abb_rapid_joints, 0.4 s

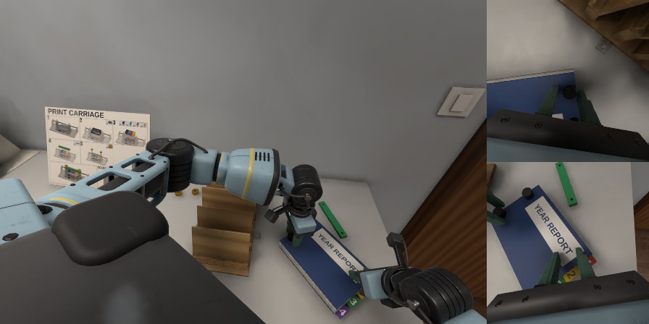R joints 58 20 -62 93 -140 65 12, 516 -4 47, 37 41 -83, 74 -68 -1, 30. L joints 84 34 -88 87 -107 79 -166, 503 183 48, 0 -1 -100, 64 77 -1, 37. Torso joints 485. Base. Head 40 38. Camera 121 55 620, 60 50 -62, 64 -77 0
T_ROB_R: MoveAbsJ [57.9,19.7,-61.7,92.6,-140.0,64.8,11.9], vmax, fine, tool0;
T_ROB_R: g_MoveTo 30.4;
T_ROB_L: MoveAbsJ [84.0,33.7,-88.1,86.6,-106.9,79.0,-165.5], vmax, fine, tool0;
T_ROB_L: g_MoveTo 36.7;
Set_torso [485.1];
Set_base [0.0,0.0,0.0];
Set_head [39.7,38.4];

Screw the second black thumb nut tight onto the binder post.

T_ROB_R: MoveAbsJ [57.8,19.6,-61.8,92.2,-139.8,64.7,11.6], vmax, fine, tool0;
T_ROB_R: g_MoveTo 30.3;
T_ROB_L: MoveAbsJ [82.9,33.9,-86.3,86.5,-107.4,79.8,-149.2], vmax, fine, tool0;
